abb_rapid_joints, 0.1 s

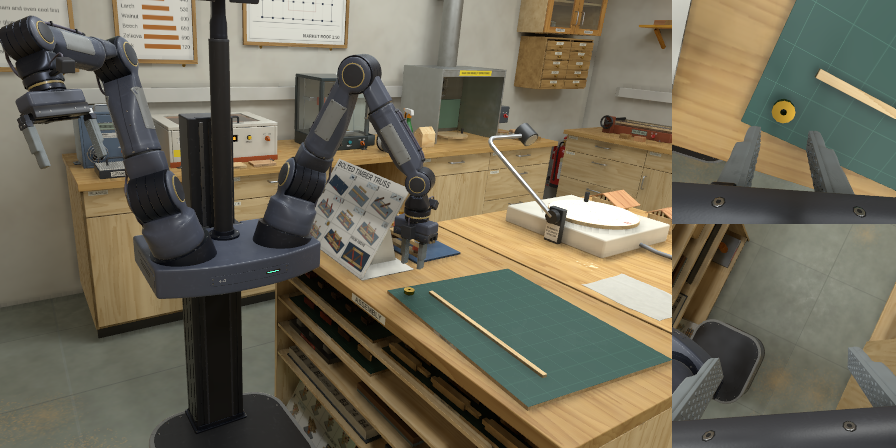R joints 25 -25 -7 95 2 89 -66, 256 -390 440, 35 20 -91, 50 -86 0, 110. L joints -9 23 -50 117 2 35 68, 334 399 109, 0 0 -100, 96 28 0, 40. Torso joints 587. Base. Camera 1359 -485 675, -80 50 -33, 51 86 4
T_ROB_R: MoveAbsJ [25.3,-25.0,-7.1,94.5,1.9,89.0,-65.9], vmax, fine, tool0;
T_ROB_R: g_MoveTo 110.0;
T_ROB_L: MoveAbsJ [-9.5,23.3,-50.0,117.1,2.5,35.1,68.0], vmax, fine, tool0;
T_ROB_L: g_MoveTo 40.0;
Set_torso [587.0];
Set_base [0.0,0.0,0.0];

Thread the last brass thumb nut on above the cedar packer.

T_ROB_L: MoveAbsJ [-7.6,24.6,-48.6,117.4,3.7,33.4,66.9], vmax, fine, tool0;
Set_base [-0.2,0.0,0.0];
